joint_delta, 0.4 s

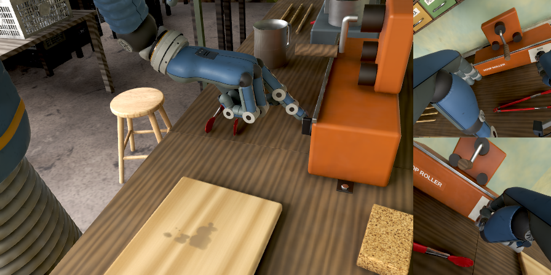R joints 112 -15 31 94 58 66 -33, 748 -5 47, 35 -14 -93, 87 -33 37, 0, tips 56 124 152, 49 169 198, 9 64 103, -18 60 95. L joints 155 -2 1 118 1 0 1, 666 244 267, 0 0 -100, -100 0 0, 154, tips 26 17 196, 37 -167 198, 7 -168 200, -22 -169 194. Torso joints 325. Camera 696 -631 461, -7 82 -57, 100 2 -9

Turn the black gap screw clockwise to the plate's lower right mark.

R490537513526461524507500t500501499i501506495m500500500r500500500 L501500500500500500500500
